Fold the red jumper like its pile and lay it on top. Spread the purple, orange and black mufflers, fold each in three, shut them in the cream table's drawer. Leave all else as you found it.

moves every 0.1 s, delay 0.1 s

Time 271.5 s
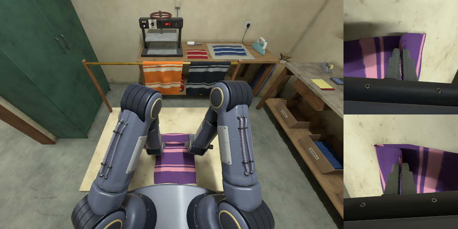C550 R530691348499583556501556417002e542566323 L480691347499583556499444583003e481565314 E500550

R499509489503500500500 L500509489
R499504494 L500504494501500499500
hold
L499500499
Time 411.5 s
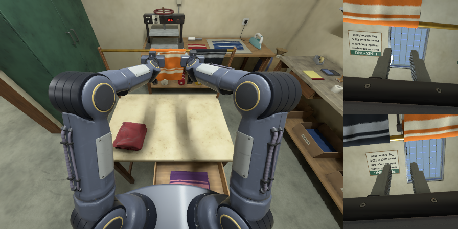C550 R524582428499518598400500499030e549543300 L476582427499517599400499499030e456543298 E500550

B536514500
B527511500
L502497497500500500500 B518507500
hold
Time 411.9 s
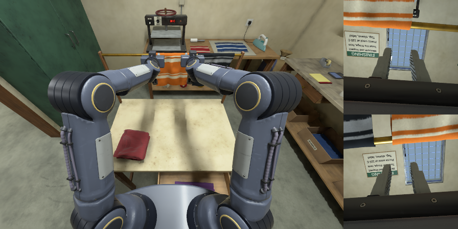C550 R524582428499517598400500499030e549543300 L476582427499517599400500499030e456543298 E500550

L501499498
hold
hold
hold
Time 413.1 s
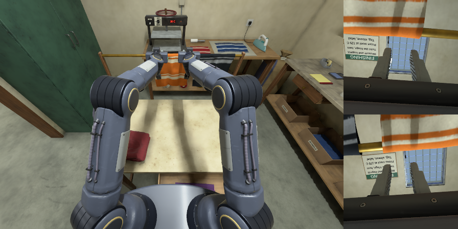C550 R520584446500518598400500500030e538556313 L480585446499518598400499499030e466556312 E500550

R500505530 L500505530
R502506517 L498507517
R501507506 L499508506
R500506499 L500506499
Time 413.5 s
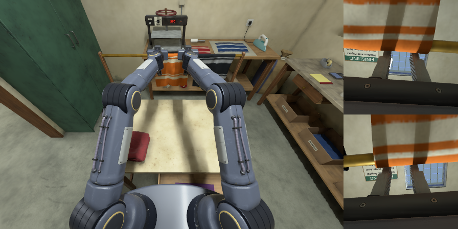C550 R521588455500518598400500500030e540566321 L480588455499518598400499499030e463566320 E500550

R500506497 L500506498
R500505498
hold
R500500496 L500501496
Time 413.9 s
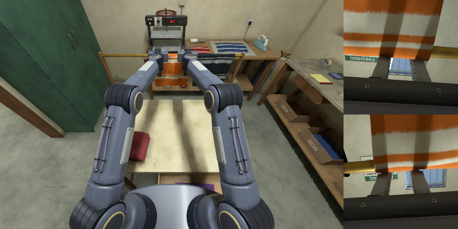C550 R521589456500517598400500500030e539566322 L480589455500517599400499500030e464567321 E500550

R500500493 L500501493
R500499491 L500500491
R500499491 L500500490
R501499491500500500500 L499500491
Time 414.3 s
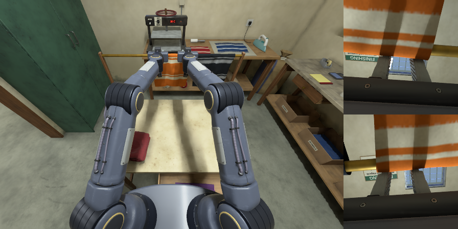C550 R521589453500517598400500500030e538563320 L480589453499517599400499500030e466564319 E500550

R500499491 L500500491
R500499491 L499500491
R500498491500500500500 L499499491e506495495
R500495493 L499496493e504497496
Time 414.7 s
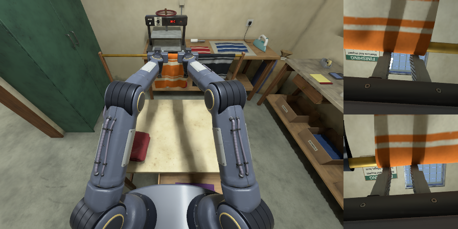C550 R521588451499517598400500499030e538560317 L480588450500517599400499500030e468562316 E500550

R500491494 L500492493e500496497
R500490487e497490491 L500490486e503490490
R500491480e499484486 L500491479500500499500e505484485
R500494483e501489490 L500495483
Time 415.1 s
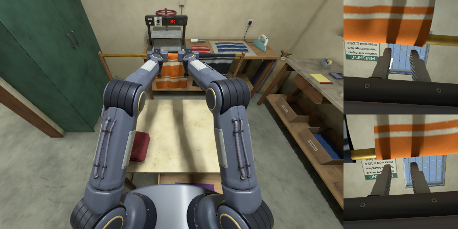C550 R520585446499517598400500499030e537556313 L480585446500517598400500500030e469557311 E500550

Re501497498 L499498492
hold
hold
hold
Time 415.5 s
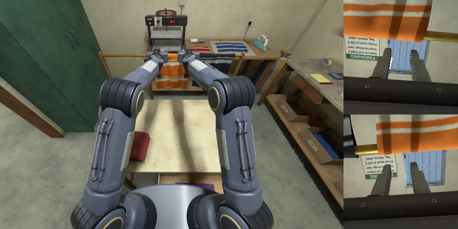C550 R521585445499517598400500499030e538555312 L480585444500518598400500500030e469555310 E500550

R501499497
hold
L499500498
R501504492501500497500 L497504492501500503500
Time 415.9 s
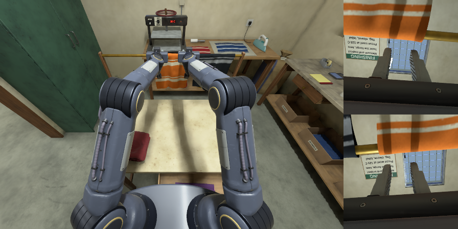C550 R521585445499517598400500499030e538554312 L480585444500518598400500500030e469555311 E500550

R501508485502500494500 L496508485502500506500
R501512477504499491503 L497512478504501509503
R501516472505498487500 L497517472505501513500
R500520475506498484504 L498520474506502516505
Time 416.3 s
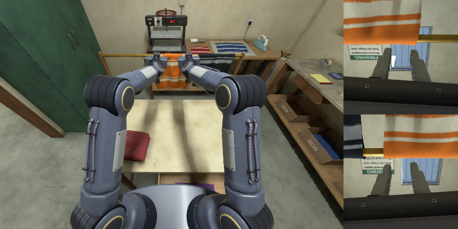C550 R521590436500512599401513498033e544551309 L478590436498513599401487500030e461551308 E500550

R500522484506498483500 L498521484507502517500
R501523493506499484500 L497523494506501516500
R501524497506500484500 L498524497506500516500
R501523498506500483500 L498523497506500517500
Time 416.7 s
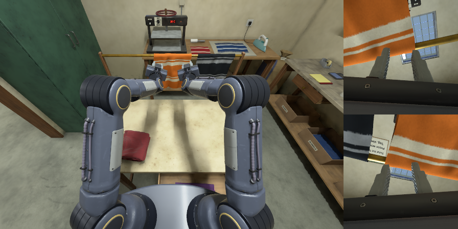C550 R522600432500503600407537499034e543553312 L478600432498503600407463499035e461553310 E500550

R500522497506500483503 L498523497506500517500
R500523497506500484500 L498523497506500516503
R500524497506500484500 L498524498506500516500
R501525498506500483500 L498525498506500517500
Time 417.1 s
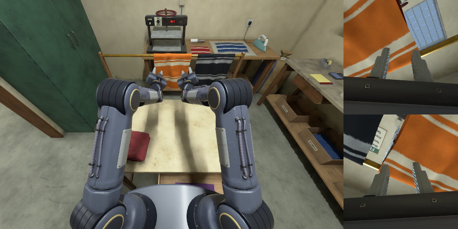C550 R522610431500494600419558503037e538560317 L477610431499494600419442496035e466560316 E500550

R501524499506500483500 L499524498506500517500
R500523499506500483500 L499523498506500516504
R500524498506500484503 L499524498506500516500
R500525498506500484500 L499525499506500517500
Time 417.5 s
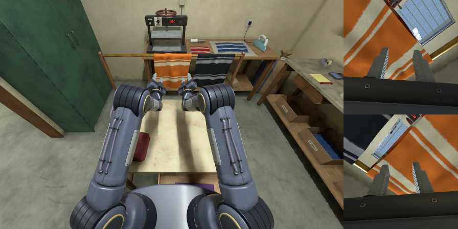C550 R522620431497487599434574508037e533567321 L476620431501487599433426491039e470567320 E500550

R500525498506501484500 L500525499506500517500
R500525499507502484504 L499525499507499516500
R500525500507504484500 L499525500508497515500
R500525501507504484500 L499525501508496515503
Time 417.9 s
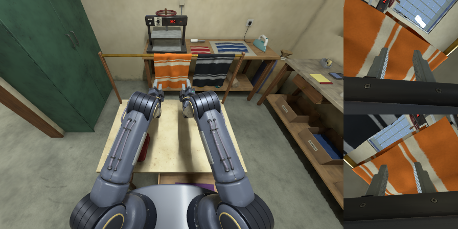C550 R522632431495477597456588519041e526582327 L476632431504477597456412481039e477583326 E500550

R501525502508504485500 L499526501508495515500
R500526502508504485500 L499526501508495515500
R500526502508505485500 L500525502508496515500
R500527503508505485503 L500526503508496515500
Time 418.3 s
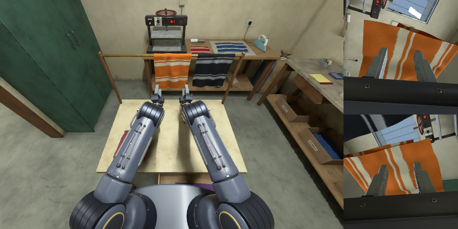C550 R522644433495467594478592531041e523599331 L476644432504467594479407469042e480600330 E500550

R500526504508504485500 L500527504508496515500
R500523504507504487500 L500524504507496513500
R499518502505503490500 L500517502506497510500
R499510500503501494500 L500509500504499506500
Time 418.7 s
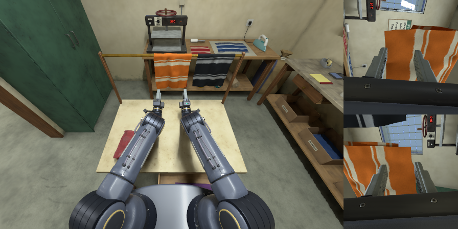C550 R522654435493459591497591541044e523616332 L476654434506459591498409459042e478617331 E500550

L499504499
R500499499
R500499499500500500500 L500499499
hold
hold
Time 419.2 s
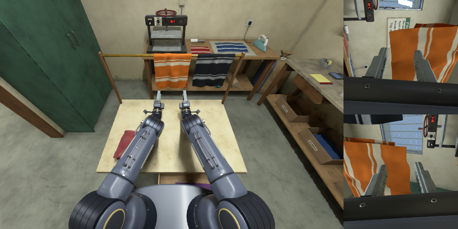C550 R522655435492458590500591542044e524618332 L476655434506458590500409458042e478619331 E500550

hold
R500498502 L500498502
R500496505 L500499506
R500495509 L499499510
R499494512500500500497 L498499512
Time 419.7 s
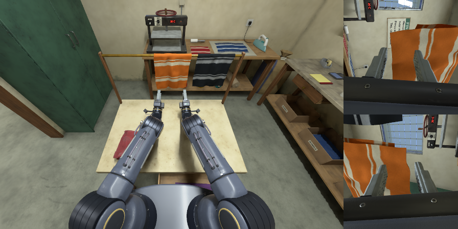C550 R522654437492458590500591542044e525619332 L475655437506458590500409458042e476621331 E500550

R500494513 L499499514
R500494513 L500500514500500500497
R500494513 L500498513
R500495512 L500497512
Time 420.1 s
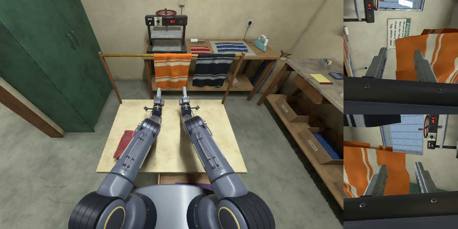C550 R521652444492458590500591542044e527623333 L475655444506458590500409458042e472627332 E500550

R500497509 L500496509
R500497506 L500497506500500500495
R501496502 L500496502
R500496499500500500487 L500495499500500500494
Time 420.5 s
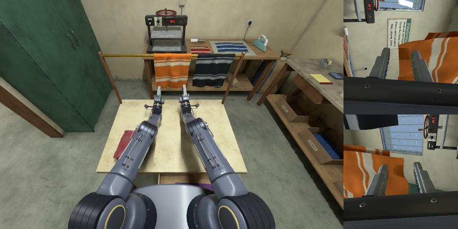C550 R522651447492458590500591542041e529626333 L475654447506458590500409457034e470631331 E500550

R499495497 L500495497
R500495497500500500494 L500495497500500500494
R500495498 L500495497
R500496498500500500494 L500495497500500500492
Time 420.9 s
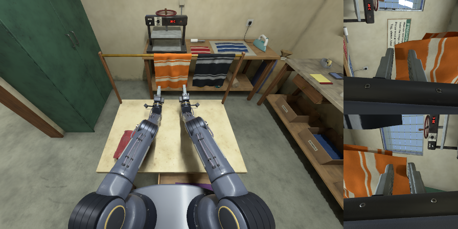C550 R521649447492458590500591542022e529623333 L475652447506458590500409458022e471628332 E500550

R500496497 L500495497
R500495497500500500484 L500495498500500500486
R500493497 L500494497
R500492496 L500493496
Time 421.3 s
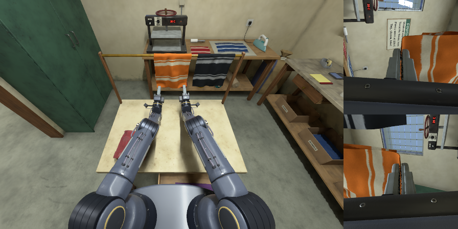C550 R521648446492458590500591542002e528622333 L475651446506458590500409458002e471626332 E500550

R500493496 L500493496
L500496498
hold
hold
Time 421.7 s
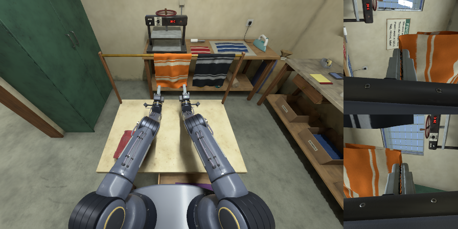C550 R521646445492458590500591542002e527619333 L475649446506458590500409458002e473623332 E500550

hold
hold
hold
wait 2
R502494491499500500500 L500493491499500500500
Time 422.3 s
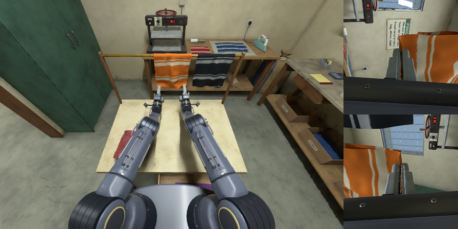C550 R521646445492458590500591542002e527619333 L475649446506458590500409458002e473623332 E500550

R504488482497500500500 L500485483497500500500
R505479474495500500500 L500475476495500500500
R505475471493500500500 L499471472494500500500
R503470472493500500500 L499467472494499500500e518446486
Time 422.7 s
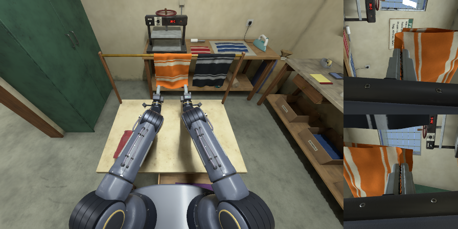C550 R523640436492465593500594535002e522600331 L475641437507464593500407464002e479604330 E500550

R501466475493501500500 L500465475493499500500
R500463478493501500500 L500463478493500500500
R500461480494500500500 L499461479493500500500
R500460482494500500500 L499460481494500500500
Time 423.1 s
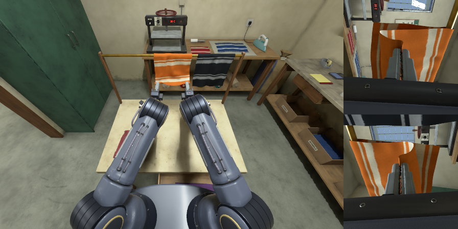C550 R524625427492474596500597526002e520577323 L475626427506474596500404474002e484581322 E500550

R500460484494500500500 L500460483494500500500
R500461486494500500500 L500461485494500500500
R500460488495500500500 L500460487495500500500
R500459489496500500500 L499459489495500500500
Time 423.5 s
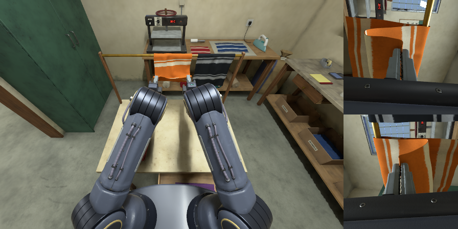C550 R524608421492482598500598518002e523559312 L475609421507482598500402482002e483562311 E500550

R500459489496500500500 L499459490495500500500
R500458490495500500500 L500458489495500500500
R500457490495500500500 L500457489496499500500
R500459490496500500500 L500458490496500500500
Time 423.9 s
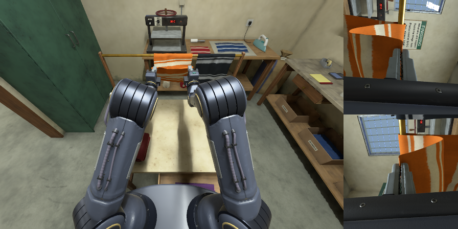C550 R524591417492489599500599511002e528546299 L475592417506489599500401489002e478548299 E500550

R500458491497500500500 L500457492496500500500
R499458491497500500500 L499457492497500500500
R500458492497500500500 L500457492498500500500
R500458492498500500500 L500457492498500500500
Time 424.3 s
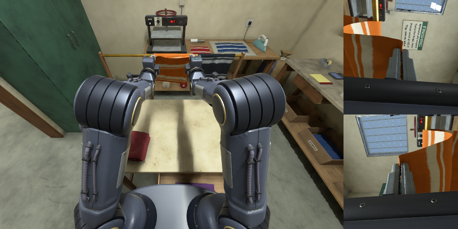C550 R524573414492494600500600506002e534538287 L475574414506493600500400493002e472539287 E500550

R500457492498500500500 L500457492497500500500
R500457492498500500500 L500457492
R500457492497500500500 L500457491498500500500
R500457491 L500457491497500500500
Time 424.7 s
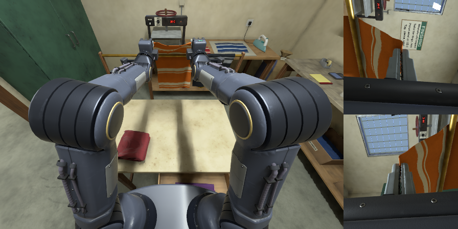C550 R524555411492497600500600503002e537533278 L475556411507497600500400497002e467534277 E500550

R499458490498500501500 L500457491
R500458490 L500458490499499500500
R500457490499500500500 L500457489499499500500
R500458488 L501457488
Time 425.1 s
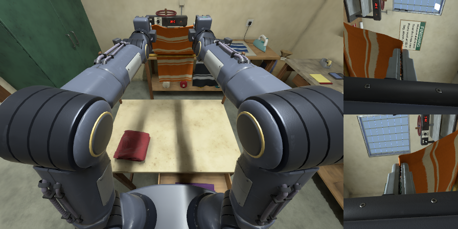C550 R524537408492500600500600500002e536532271 L475538407506500600500400500002e467532270 E500550

R500458488 L500457488
R500458487 L500457487
R500458486 L500457486
R500460485 L499459485
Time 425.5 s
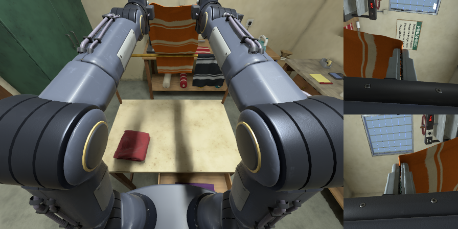C550 R524520403492500600500600500002e534531266 L476520403506500600500400500002e467531266 E500550

R500460484 L500459484
R499461482 L500460483
R500461480e495500495 L500460480e501499495
R500461478 L500461477e501499494
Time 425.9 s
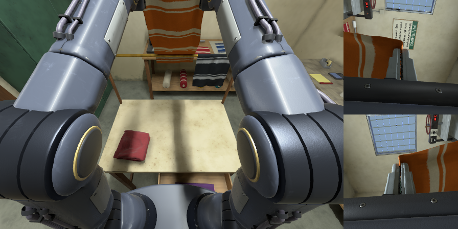C550 R524503396492500600500600500002e533531264 L475503396506500600500400500002e467531264 E500550

R499464477 L500464477e500499495
R500471480 L500471481
R500480486 L500480486
R500490493 L500490492
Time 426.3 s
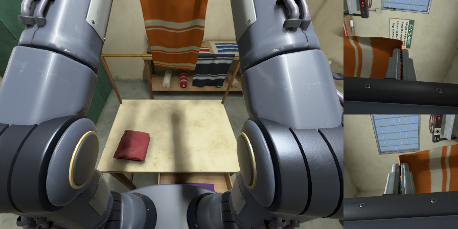C550 R524491388492500600500600500002e532531262 L476491388506500600500400500002e466530262 E500550

hold
hold
hold
hold
